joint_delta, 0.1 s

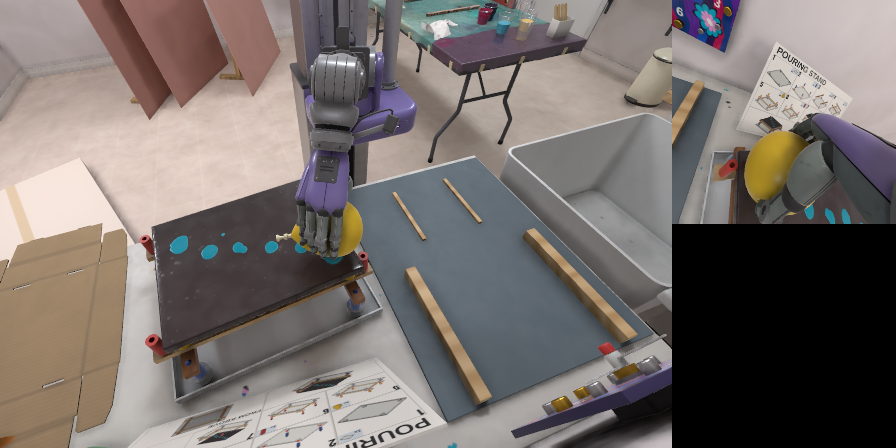R joints 24 112 88 -4 -75 6, 639 -254 221, 0 0 -100, 87 -50 0, 89, tips 15 -5 122, 21 99 120, 4 98 122, -13 96 119, -28 95 102. Torso joints 513. Base. Camera 966 -353 639, -62 19 -76, 32 95 -3

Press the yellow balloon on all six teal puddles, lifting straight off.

R500496499500503500485t500506501i500499500m500498500r500498500l500500500 B500500500
